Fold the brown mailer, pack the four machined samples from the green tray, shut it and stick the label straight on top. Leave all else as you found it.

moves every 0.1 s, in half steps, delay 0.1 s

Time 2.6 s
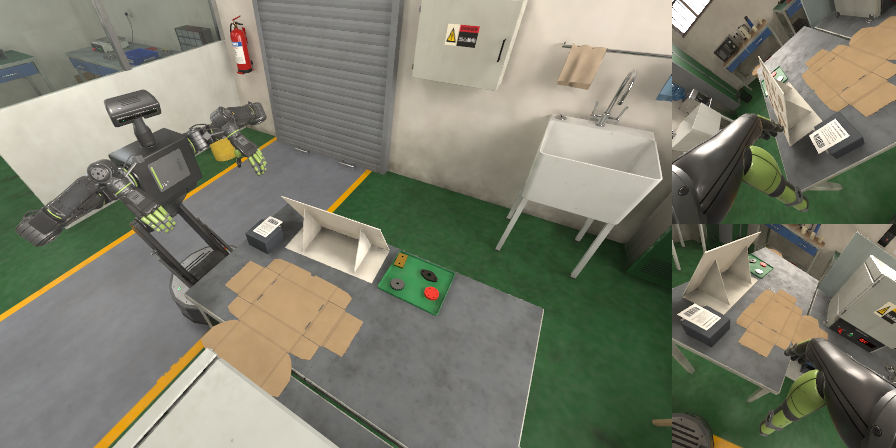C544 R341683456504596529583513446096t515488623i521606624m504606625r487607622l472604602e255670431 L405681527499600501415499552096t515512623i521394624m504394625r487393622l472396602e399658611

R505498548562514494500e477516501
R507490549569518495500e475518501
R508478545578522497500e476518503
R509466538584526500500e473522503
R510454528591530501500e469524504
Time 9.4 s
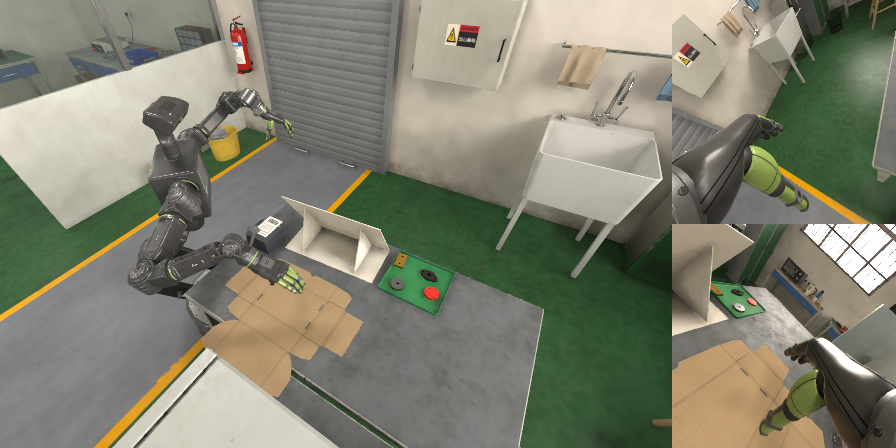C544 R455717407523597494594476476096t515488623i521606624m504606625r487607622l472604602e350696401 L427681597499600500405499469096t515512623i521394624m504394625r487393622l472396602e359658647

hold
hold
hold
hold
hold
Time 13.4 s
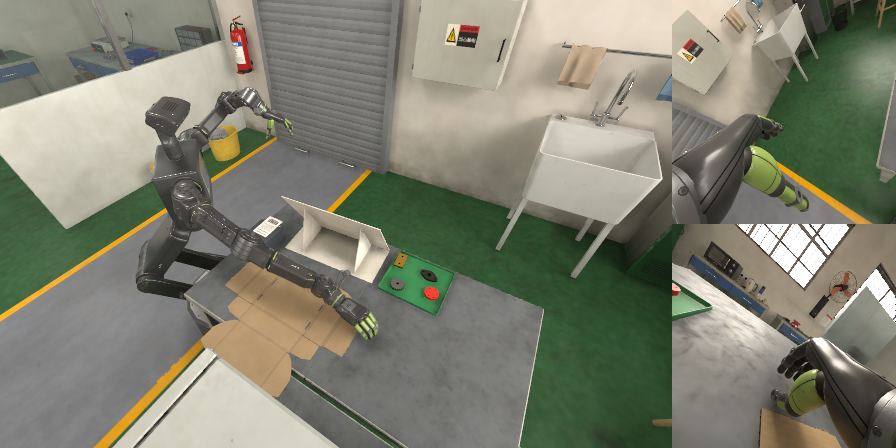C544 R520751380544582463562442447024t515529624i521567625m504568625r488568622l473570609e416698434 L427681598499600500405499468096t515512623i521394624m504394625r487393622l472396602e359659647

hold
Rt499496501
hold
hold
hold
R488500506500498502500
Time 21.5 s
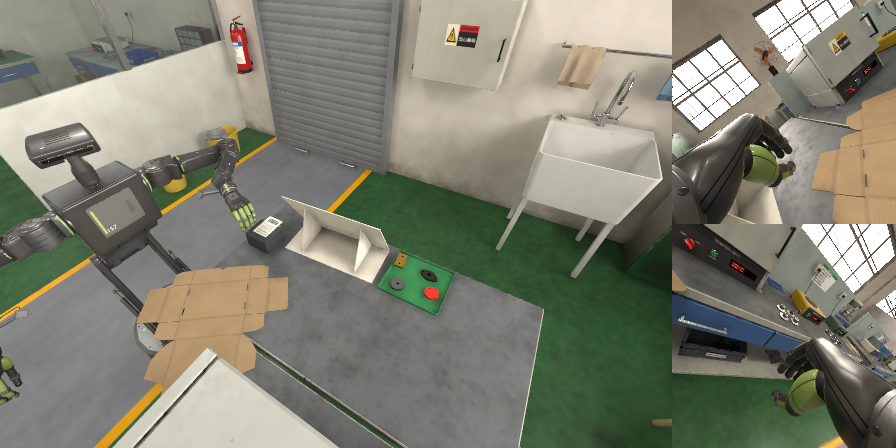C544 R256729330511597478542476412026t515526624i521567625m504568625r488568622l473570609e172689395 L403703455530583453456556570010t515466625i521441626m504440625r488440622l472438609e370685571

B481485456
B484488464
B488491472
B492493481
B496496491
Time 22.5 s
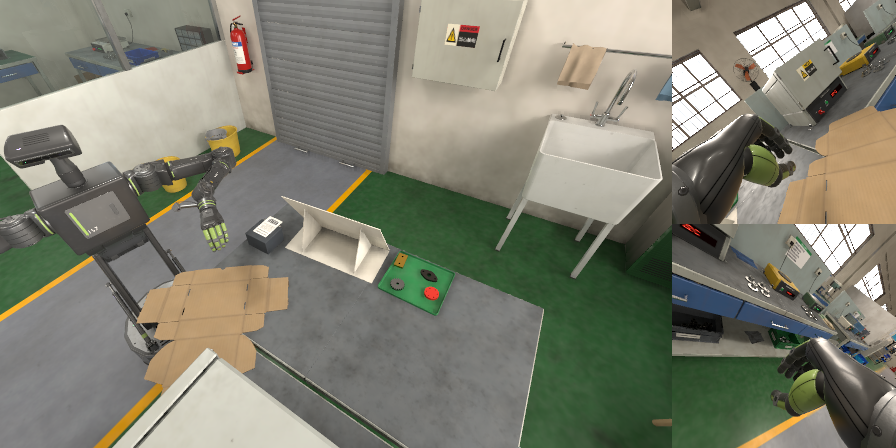C544 R225729332507597477530476408026t515526624i521567625m504568625r488568622l473570609e150689407 L387704438523583449465556575010t515466625i521441626m504440625r488440622l472438609e369685557

E503501
E521509
E550520
E575530
E583533
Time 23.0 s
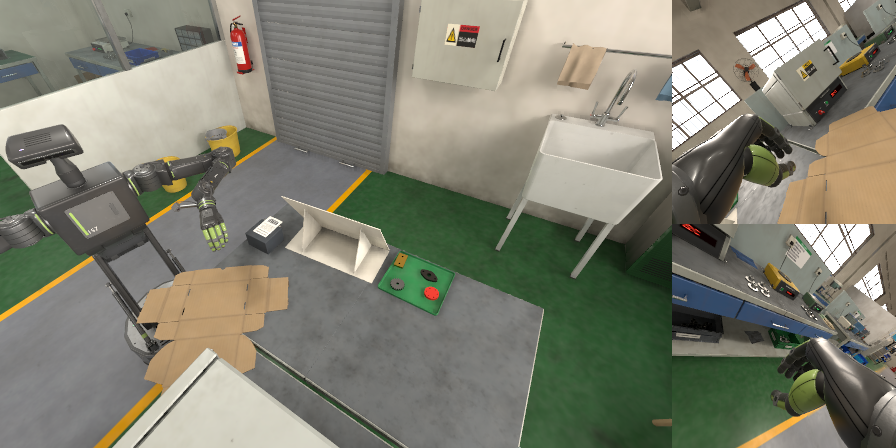C544 R225729332507597477530476408026t515526624i521567625m504568625r488568622l473570609e150689407 L387704438524583449465556575010t515466625i521441626m504440625r488440622l472438609e369685557

E567527
hold
hold
hold
hold
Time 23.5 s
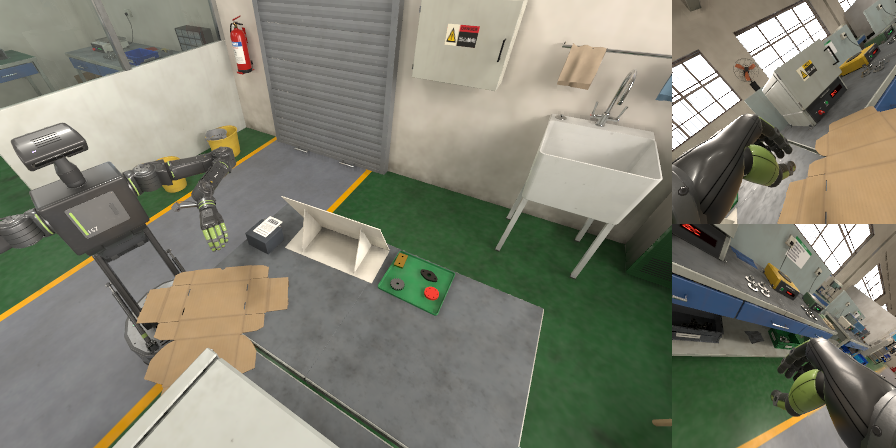C544 R225729332507597477530476408026t515526624i521567625m504568625r488568622l473570609e150689407 L387704438524583449465556575010t515466625i521441626m504440625r488440622l472438609e369685557

hold
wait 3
R505496496498498501500
R512494490500494503500
R522492480498492504500
R532488472497488505500
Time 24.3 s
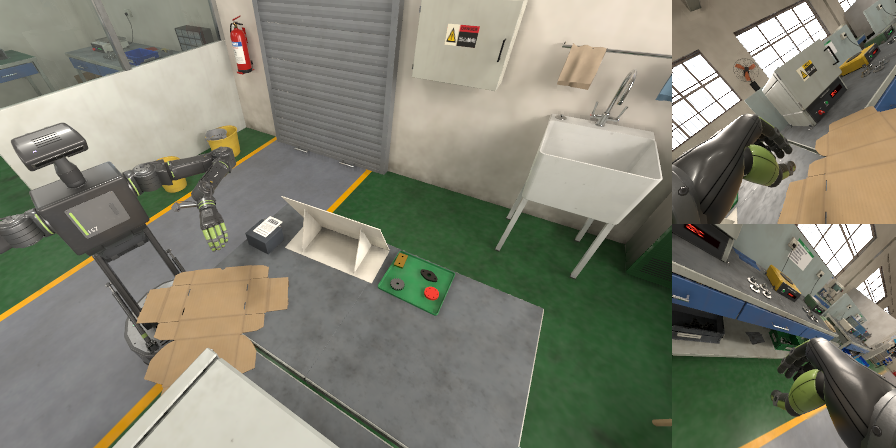C544 R227728331507597477533476409026t515526624i521567625m504568625r488568622l473570609e150688406 L387703438524583449465556575010t515466625i521441626m504440625r488440622l472438609e369685557

R542484466496484508500
R554482462496480508500
R567480459495478507500
R580478459495476507500
R594478460495472507500
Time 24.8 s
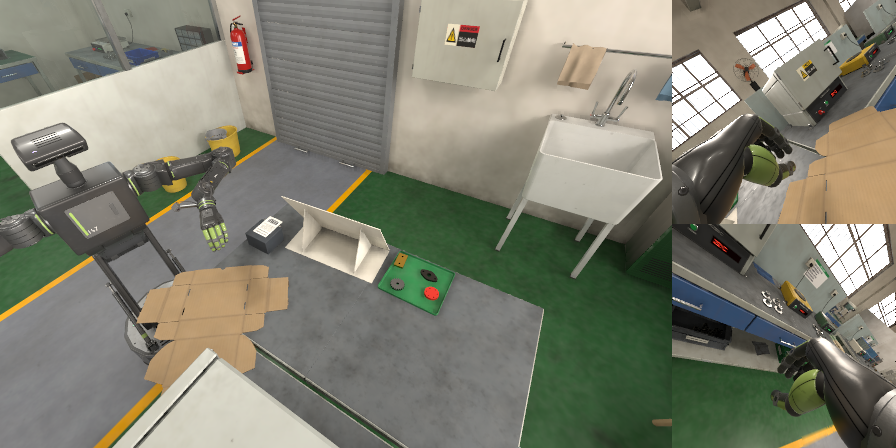C544 R243724319504597475552476418026t515526624i521567625m504568625r488568622l473570609e162685390 L387704438524583449465556575010t515466625i521441626m504440625r488440622l472438609e369685557

R606478463494470505500
R619480469494468502500
R629482476494468499500
R637484485493466498500
R643490496495466497500
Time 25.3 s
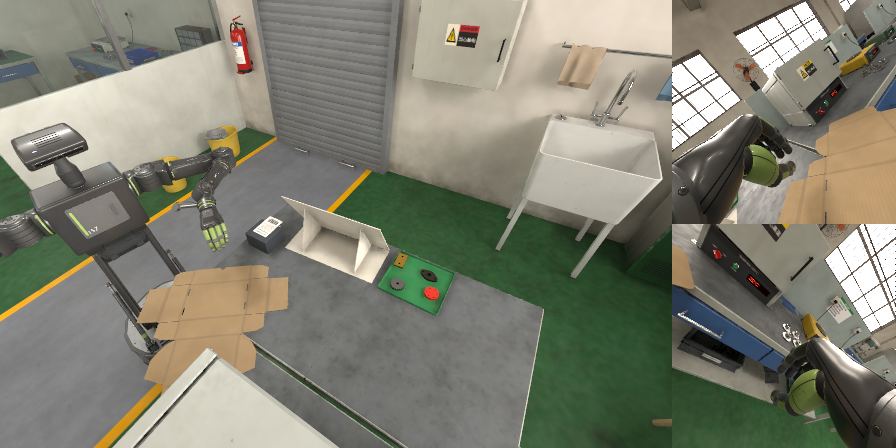C544 R276719310510596472574474438026t515527624i521567625m504568625r488568622l473570609e186682373 L387704438524583449465556575010t515466625i521441626m504440625r488440622l472438609e369685557

R646494506497468493500
R645496517500470490500
R642502527500470490500
R636506535500472487500e605562490
R627512539503476488500e600578500
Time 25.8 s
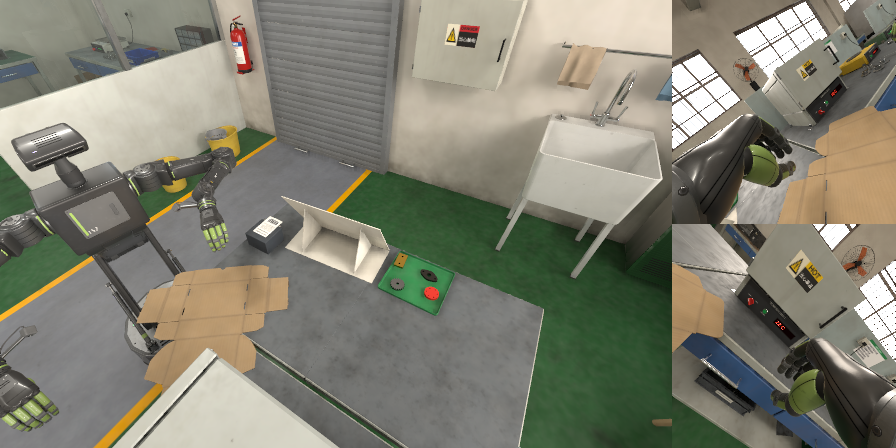C544 R316719315525594477587468462026t515527624i521567625m504568625r488568622l473570609e214687366 L388704438523583449465556575010t515466625i521441626m504440625r488440622l472438609e369685557

R612520541506478488500e595556506
R605514544503480488500e587532510
R590514545504484489500e575528514
R576516544505486491500
R563514537504490492500
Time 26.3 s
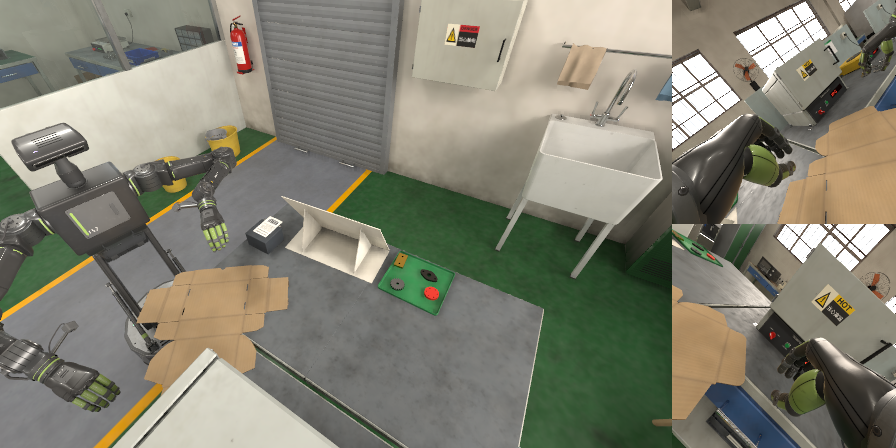C544 R343724326537592487589461476026t515527624i521567625m504568625r488568622l473570609e236697369 L388704438523583449465556575010t515466625i521441626m504440625r488440622l472438609e369685557

R549512532502492493500
R536508525502494493500
R521506517502496496500
R509502508
hold
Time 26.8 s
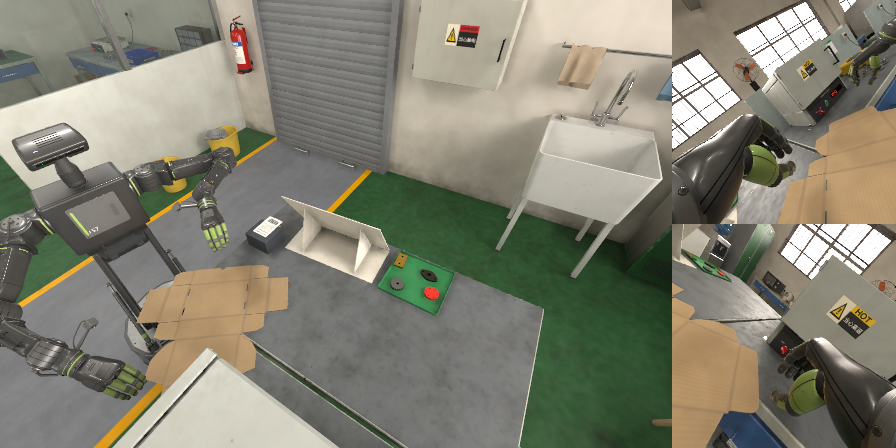C544 R353727332541591490588458480026t515527624i521567625m504568625r488568622l473570609e244700371 L388704438523583449465556575010t515466625i521441626m504440625r488440622l472438609e369685557

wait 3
R496498501
R494496502
hold
hold
R497498500
hold
R497506500t500494500i500506500m500506500r500506500l500506500 L497502500
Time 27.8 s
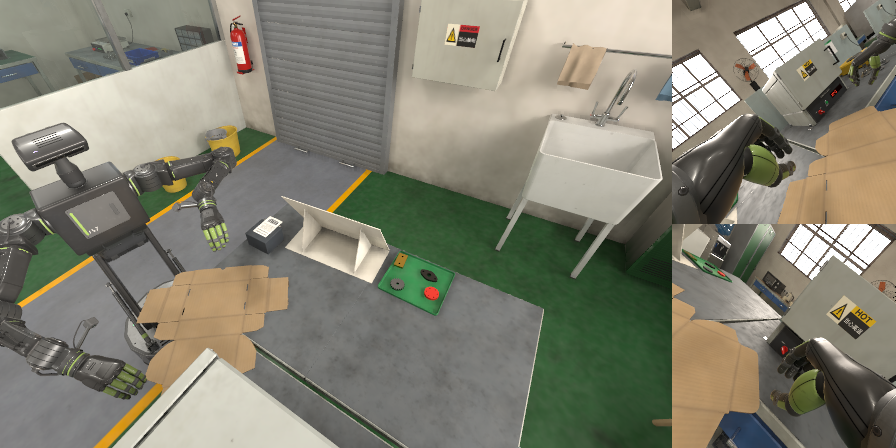C544 R352727332541591490588458480026t515527624i521567625m504568625r488568622l473570609e243700371 L388704438523583449465556575010t515466625i521441626m504440625r488440622l472438609e369685557

R498544494502500499500t500482500i500518500m500516500r500518500l500518500 L497526500
R498582488t500480500i500519500m500516501r500518500 L494550499
R507592492m500514500r500513500 L495562497
R517578502r500506500 L495564497
R523566510499502498500i500502500l501501500 L493564498
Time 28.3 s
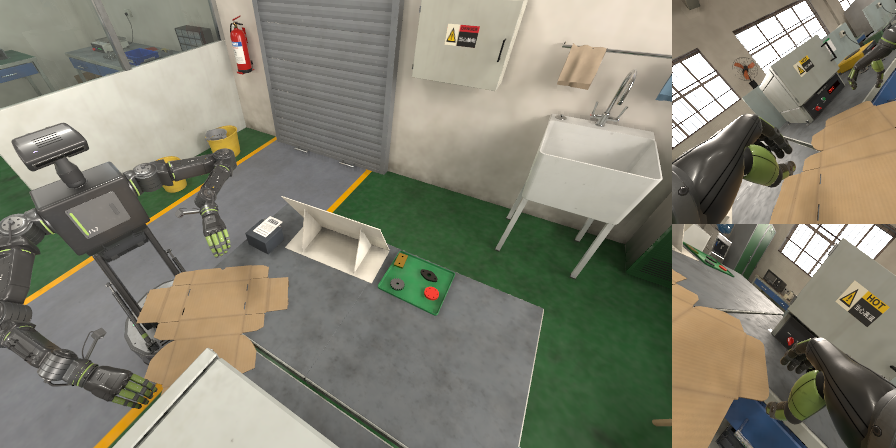C544 R354743330541591491588458479065t515507625i521587625m504586626r487587622l472588609e248709375 L387715437523583449465556575010t515466625i521441626m504440625r488440622l472438609e368690557

R521556514 L494562499
R515534519l500502500 L494560499
R507516525 L496558498
R503502529 L496554498
R500498528 L496552498
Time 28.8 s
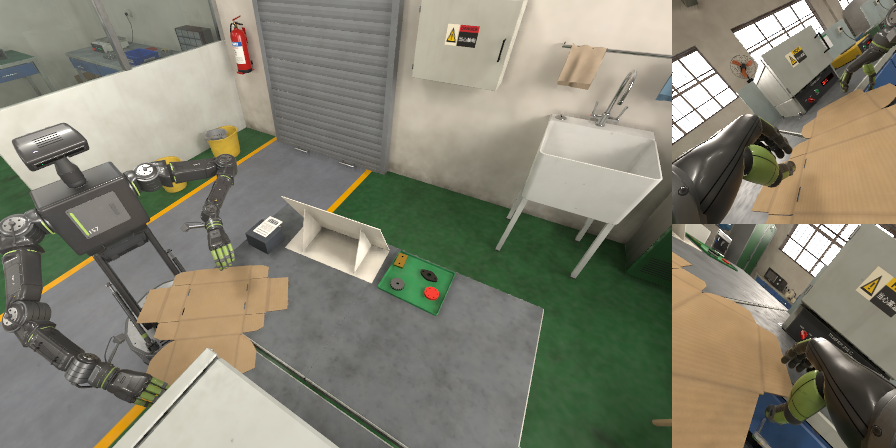C544 R358754334541591490588457479068t515505624i521588625m504588625r487588622l473589609e251713378 L386730437523583449465556575010t515466625i521441626m504440625r488440622l472438609e368695556

R500498528e488494492 L497552500
R500498528 L498546501
R500496528t501500500 L498528501
R500496526
R487498503 L497498500
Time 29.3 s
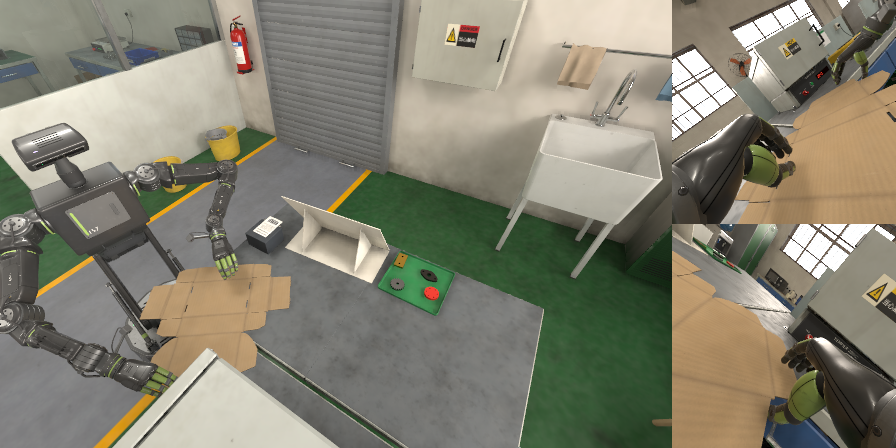C544 R359754341541590490588457479068t514505624i521588625m504588625r487588622l473588609e248713376 L386743437523583449465556575010t515466625i521441626m504440625r488440622l472438609e368702555

R473498483
R466498471
R469498471
R481498482
hold
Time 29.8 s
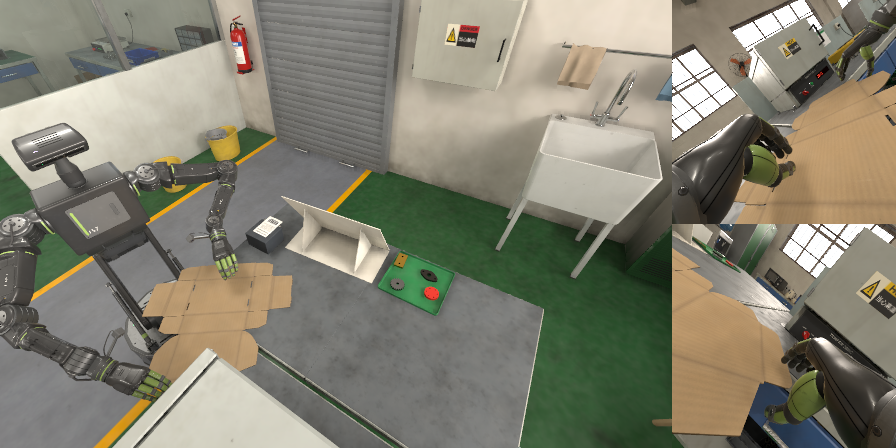C544 R354754338541590490588457479068t515505624i521588625m504588625r487588622l473588609e243713375 L386743437524583449465556575010t515466625i521441626m504440625r488440622l472438609e368702555

hold
R497498500
R497498500
hold
hold
hold
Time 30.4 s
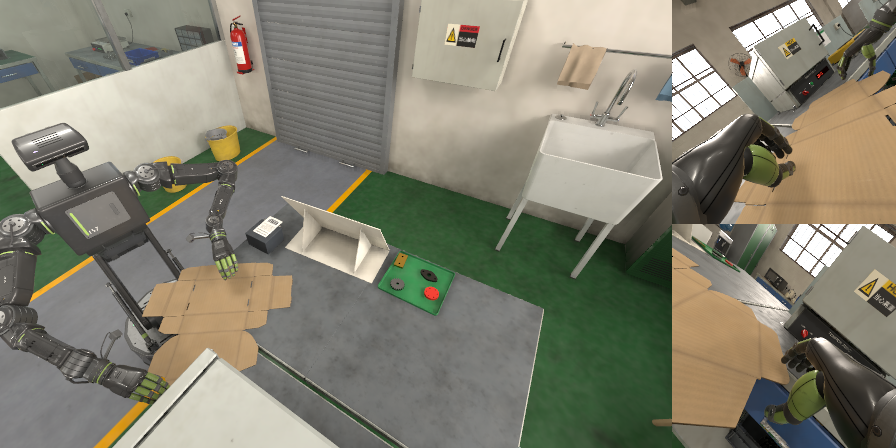C544 R353754337541591490588457479068t515505624i521588625m504588625r487588622l473588609e243713375 L386743437524583449465556575010t515466625i521441626m504440625r488440622l472438609e368702555

L497496500
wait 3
R502500499499502486500 L506522498500504500500e502504493
R505504493495502471500 L514546499500506500500
R505506491492504465500 L514548499
R504506489492506468500 L507538499500502500500
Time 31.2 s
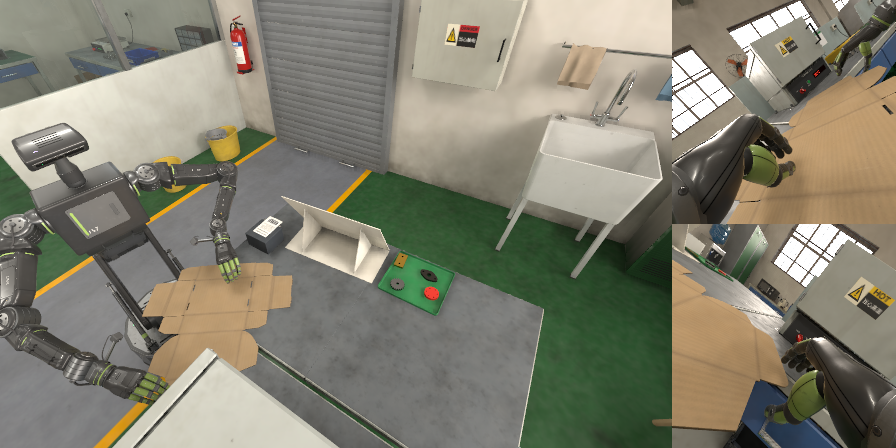C544 R355755336556582487579443480068t515505624i521588625m504588625r487588622l473588609e242721378 L388751436522583449467556576010t515466625i521441626m504440625r488440622l472438609e367704553

R501504492494504479500 L502528499
R497502497497502493500 L500520500
L498514501
Lt499506502
Lt499508502
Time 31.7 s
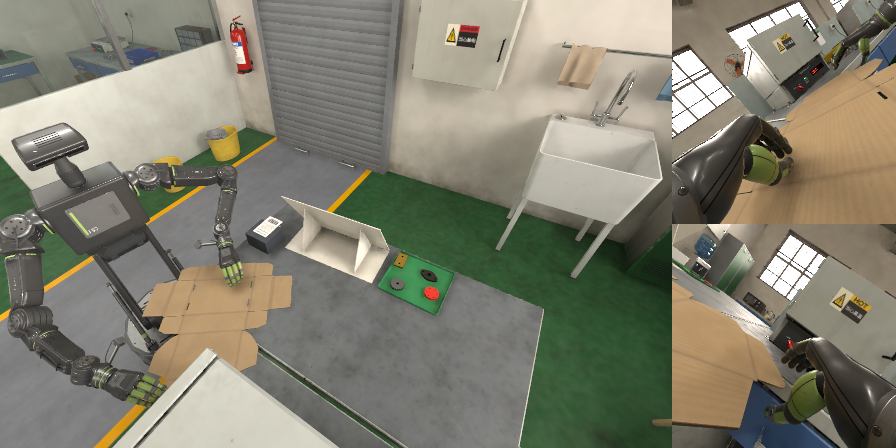C544 R355755335562576483574436480068t515505624i521588625m504588625r487588622l473588609e242727382 L389754437522583448468556576004t516460623i521441626m504440625r488440622l472438609e367707553

R500498500 L499508498t499510502
R504498502 Lt499511503
R528504500 L499514498t499513503
R554510503 L499520498t499514503
R561506505 L500522500t499515504
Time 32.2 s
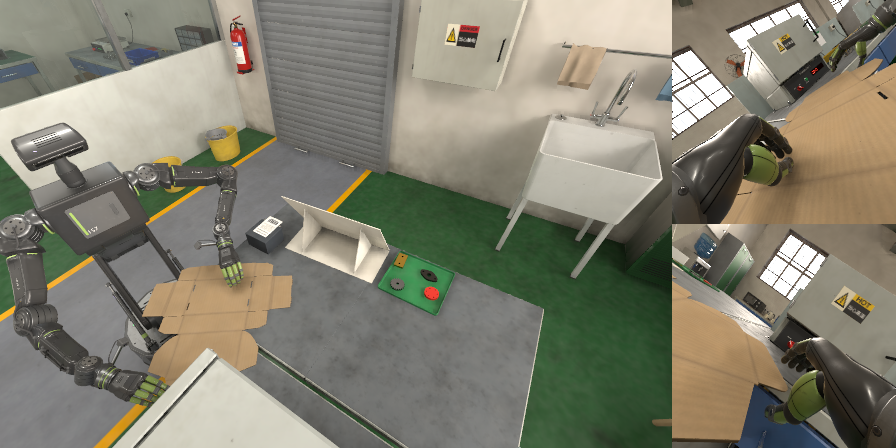C544 R361756335563576484574435480068t515505624i521588625m504588625r487588622l473588609e251727386 L389754436522582448468557576003t515459622i521441626m504440625r488440622l472438609e367708553

R551490503 Lt499517504
R527460502 Lt499519505
R507428502 Lt498522505
R497402505e455444441 Lt498524505
R496390514t500501500e456424438 Lt498525505
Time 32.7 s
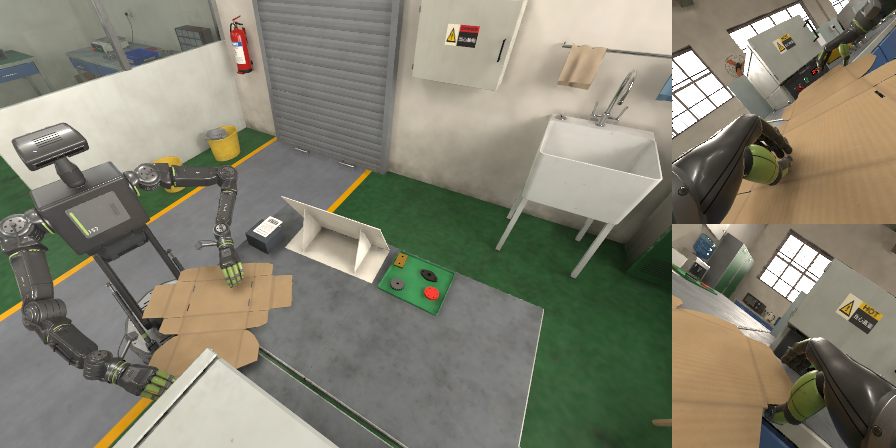C544 R368746336562576483574436480069t515505624i521588625m504588625r487588622l473588609e256721385 L389755436522582448468557576002t516458622i521441626m504440625r488440622l472438609e367708553

R498394522e466434455 Lt498527505
R497400528t500502500e477460475 Lt498528505
R498400535 Lt498529505
R495394545 Lt498531505
R495396558500498500500t500503500 Lt498532504
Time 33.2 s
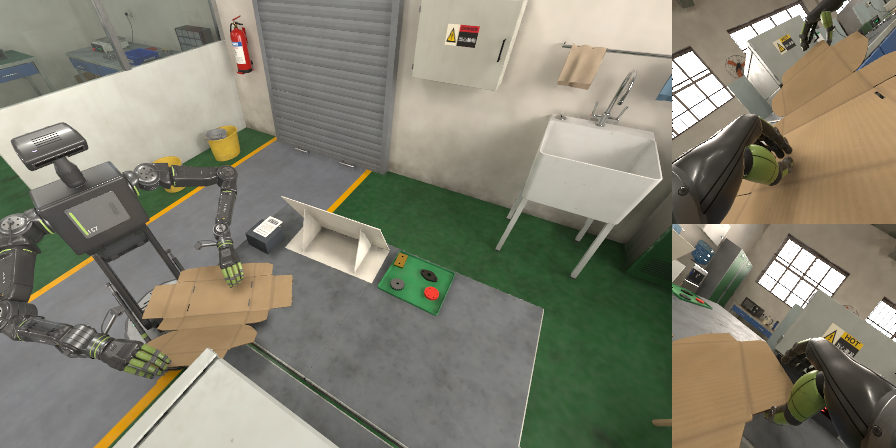C544 R367719343562576483574435480069t515504624i521588625m504588625r487588622l473588609e248707375 L389754436522582447468557576004t515460623i521441626m504440625r488440622l472438609e367708553

R495402568500494500500 Lt499533504
R496412578501494502500 Lt499533504
R495418586501494502500t501503500 Lt499534504
R494430595500492500500 Lt499535503
R495440602500492500500e510482500 Lt499535503
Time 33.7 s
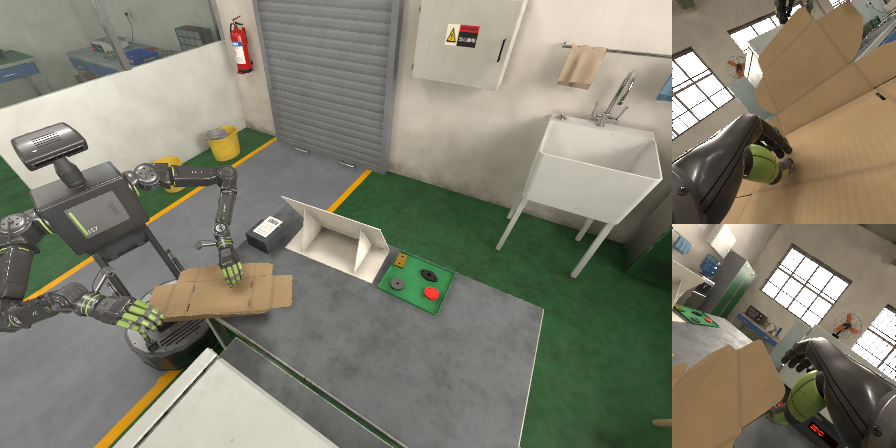C544 R366695363563576486575435483068t514505624i521588625m504588625r487588622l473589609e248702373 L389754436522582447468557576005t515461624i521441626m504440625r488440622l472438609e367708553

R494452607500492500500t501502501 Lt499536502
R494460610501492502500
R493470613501492502500t502502501
R493480616500492500500
R494492617500494500500t502501500
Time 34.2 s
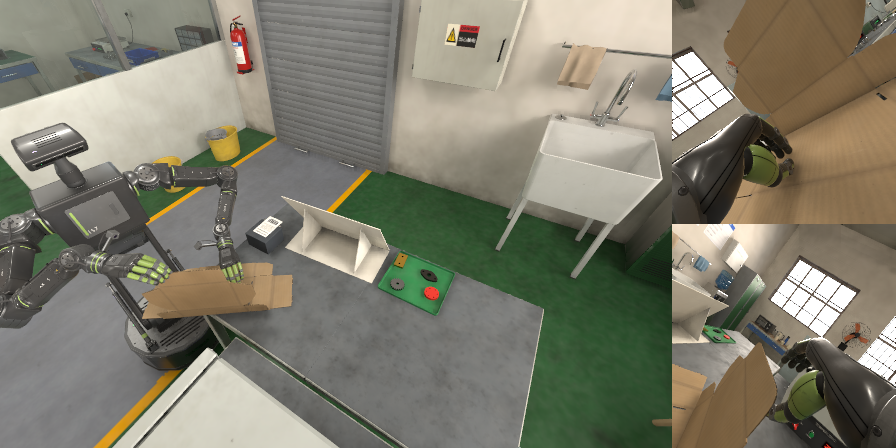C544 R365683395564576491575435489066t515507625i521588625m504588625r487588622l473589609e255700375 L389754435522582447468557576007t515462623i521441626m504440625r488440622l472438609e367708553

R494502617501494502500 Lt499535503
R492516614501492502500e540510527
R492532609500494500500t501499499e533514525 Lt499536503
R495554589500496500500e523524522 Lt499536503
R496578562t501498500e508544519
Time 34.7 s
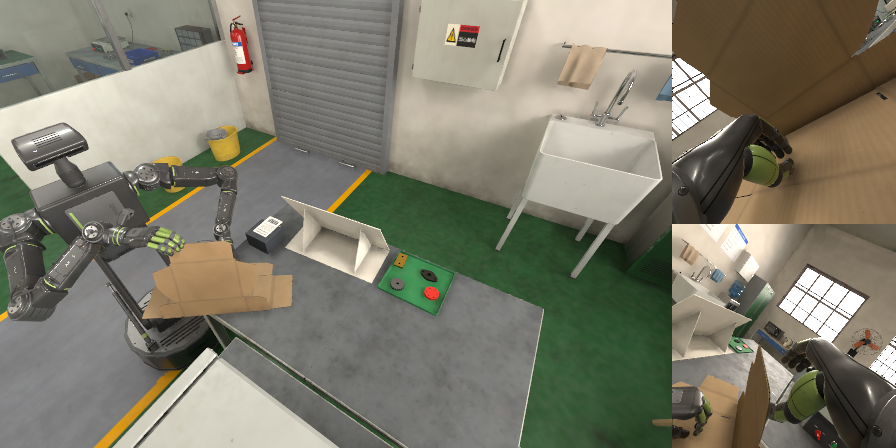C544 R363688423564576494576435493065t515508624i521588625m504588625r487588622l473589609e263702381 L389754436522582447468557575006t516462623i521441626m504440625r488440622l472438609e367708552

R498596527501500502500t501497500e488560514 Lt499537503
R500602500501500504500e476572514
R501602479501500507500
R502598468502500509500 Lt499538503
R503590459500500510500t500498500
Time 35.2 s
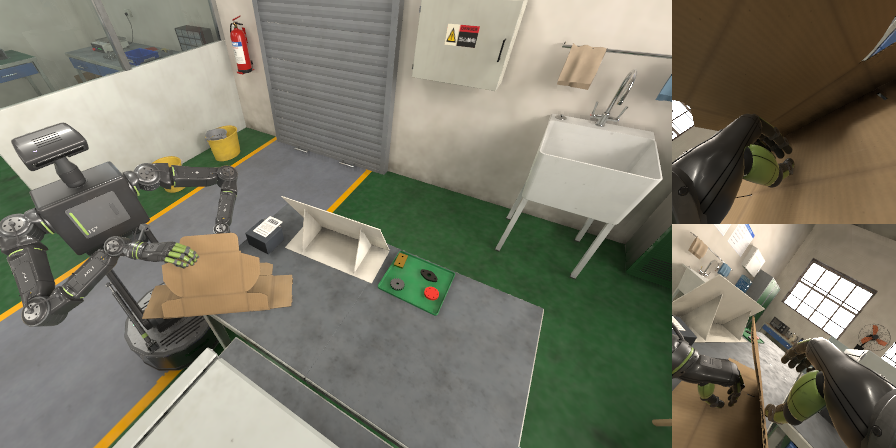C544 R363717425561579495579439493067t516506624i521588625m504588625r487588622l473589609e258719385 L389754436522582447468557575007t516462623i521441626m504440625r488440622l472438609e367708552

R503584456502500512500
R503572459502500512500
R502560465502500509500
R502550468501500507500 Lt499538502
R501548469499500506500t501498500e484500493
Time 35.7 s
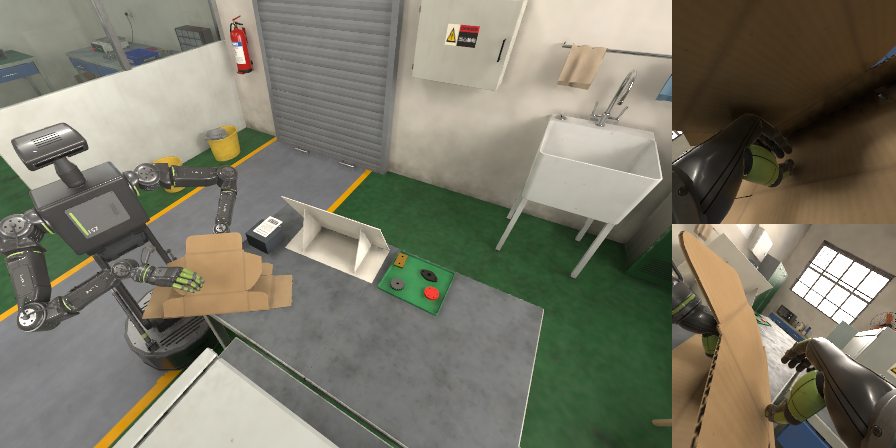C544 R363735414553585495584447492067t514507624i521588625m504588625r487588622l473589609e251724384 L389754435523582447468558575007t516463623i521441626m504440625r488440622l472438609e367708552

R500536477501500504500t501497500e488500494
Rt501495500e494504499
hold
Rt496492500 Lt499537503
Rt496491500
Rt495490500
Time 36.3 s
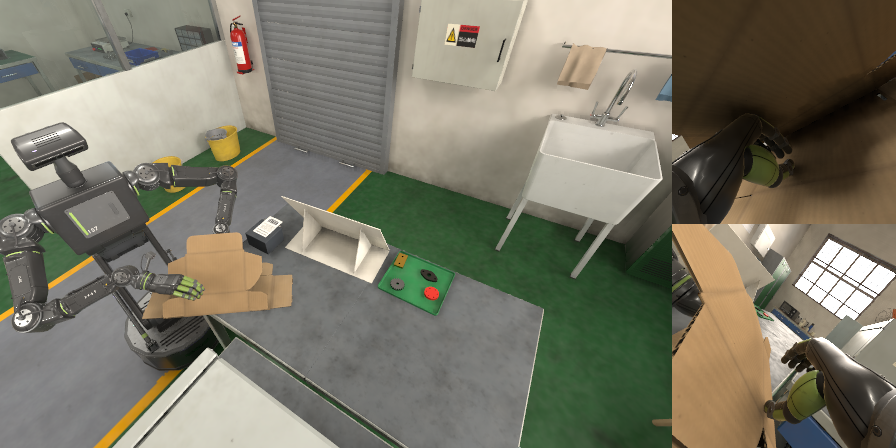C544 R363738412551586496585449492064t518510624i521588625m504588625r487588622l473589609e250723383 L389754436523582447468558575007t515463623i521441626m504440625r488440622l472438609e367708552

Rt494489500
hold
Rt493488499 Lt499537502
Rt493487499
Rt493487498
Rt492486498
Rt492486498
Rt492485498
Rt492485498
Rt491485497
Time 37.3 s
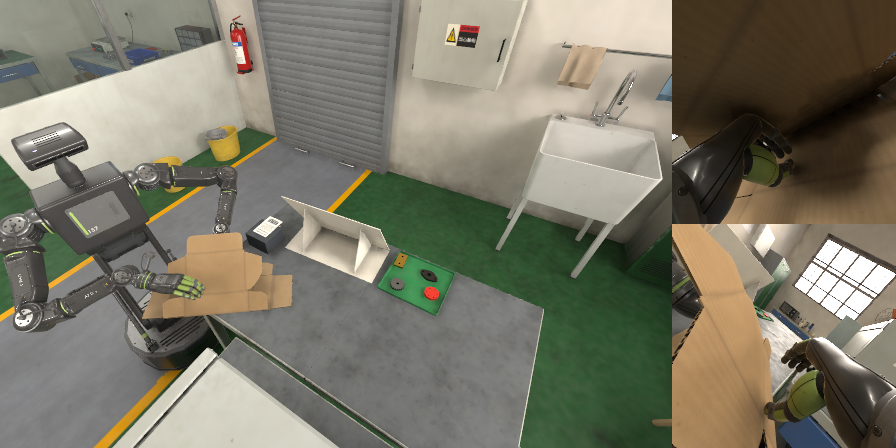C544 R363738412552586497585448492066t517508625i521588625m504588625r487588622l473589609e250723383 L389754436523582447468558575007t516463623i521441626m504440625r488440622l472438609e367708552

Rt491485497
R502508473t491484497
R502496442497502500500
R505492419499508498500t494489498 L495526504
R503494418499514498500t501501500
R481504431499512496500t505508502
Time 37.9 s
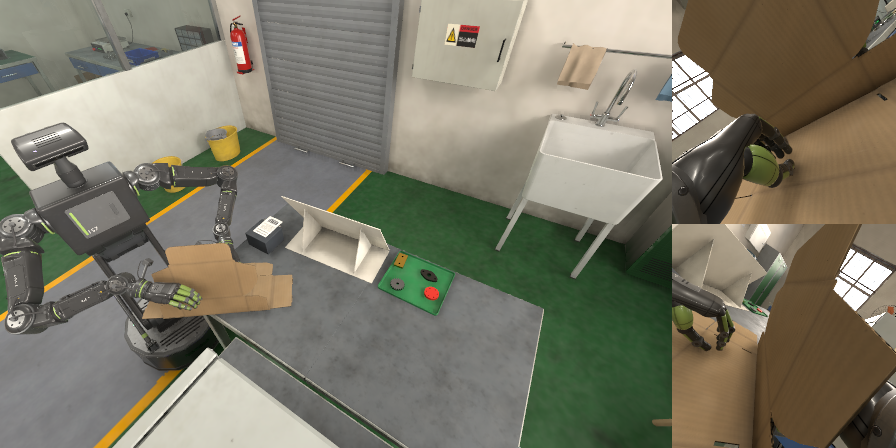C544 R364738398551586493585449487080t508493622i521588625m504588625r487588622l473589609e247720380 L389754436523582447468558575008t515463623i521441626m504440625r488440622l472438609e367708553

R445504444499502493500t507511502e429500475
R416502462498498491500t506509502e403500472
R404498480498500491500
R401496495499506493500t501503500 L495500504
R402492502498512494500 L496458501
